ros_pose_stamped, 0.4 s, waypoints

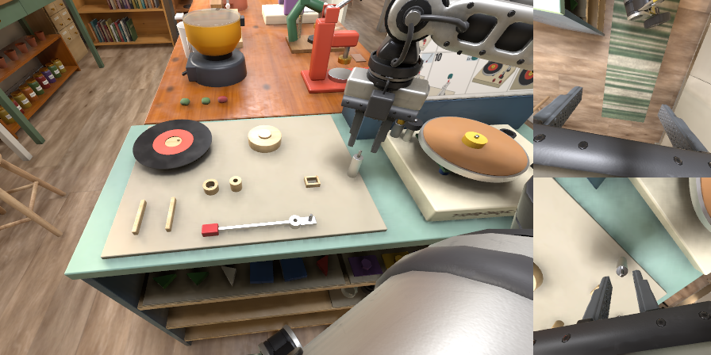R 309 -382 99, 0 0 -100, -84 -54 0, 31. L 291 349 211, 0 -1 -100, -87 50 0, 110. Base. Head -32 48. Camera 107 -42 390, 57 -35 -74, -53 -85 0
right_pose: {position: {x: 0.3094, y: -0.3824, z: 0.0995}, orientation: {x: 0.878, y: -0.478, z: 0.001, w: 0.001}}
right_gripper: {position: 0.0312}
left_pose: {position: {x: 0.2906, y: 0.3488, z: 0.2108}, orientation: {x: 0.500, y: -0.866, z: 0.003, w: 0.001}}
left_gripper: {position: 0.1098}
base: {forward: 0.0000, left: 0.0000, turn_left: 0.000}
head: {pan: -0.558, tilt: 0.836}

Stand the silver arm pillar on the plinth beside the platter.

right_pose: {position: {x: 0.3100, y: -0.3827, z: 0.0541}, orientation: {x: 0.878, y: -0.478, z: 0.002, w: 0.001}}
left_pose: {position: {x: 0.2906, y: 0.3488, z: 0.2107}, orientation: {x: 0.500, y: -0.866, z: 0.003, w: 0.001}}
head: {pan: -0.555, tilt: 0.836}
